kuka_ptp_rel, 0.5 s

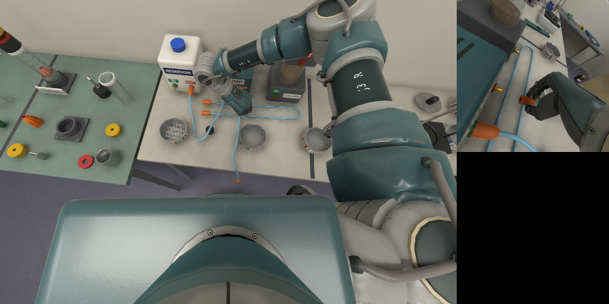R joints 89 9 -124 85 -88 93 5, 477 -56 54, 5 -1 -100, -30 -95 -1, 14, tips 14 29 125, 24 57 126, 7 59 125, -10 43 56, -22 42 51. Torso joints 746. Base. Camera 106 -3 639, 31 0 -95, -2 -100 0

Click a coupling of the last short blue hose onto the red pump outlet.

PTP_REL {A1 -0.19, A2 0.02, A3 -0.13, A4 -0.34, A5 -0.16, A6 -0.16, A7 -0.26}
GRIP(0.2)
